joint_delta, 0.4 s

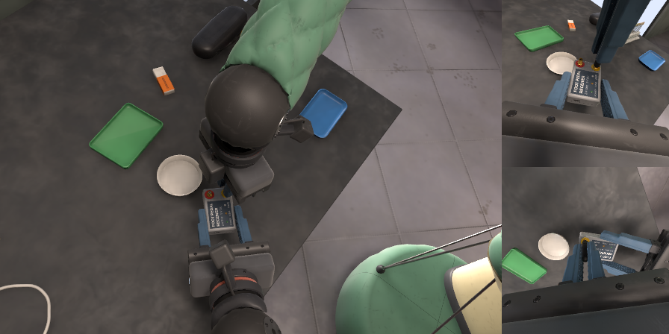R joints -37 136 37 116 119 -67 31, 682 -276 127, 0 0 -100, -30 95 0, 8. L joints 94 24 -98 104 -51 22 -41, 698 -240 89, -7 -91 -41, -100 7 0, 44. Torso joints 461. Camera 785 -44 700, -22 -40 -89, -96 22 14

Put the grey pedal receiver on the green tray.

R549556420499559560982497 L499500501500501500500490
